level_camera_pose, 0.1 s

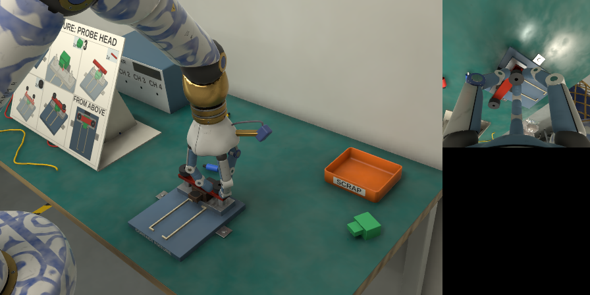R -66 581 725, 0 100 0, -63 0 -77, 24, tips 0 -20 146, 18 10 146, -16 10 147. Base. Camera 651, -6 57 82, 99 11 0
R483645431500600500437500423024t500500500i500500500m500500500 B500500500

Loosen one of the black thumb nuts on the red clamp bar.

R483645431500600500425500434026t500498500i501500500m499500500
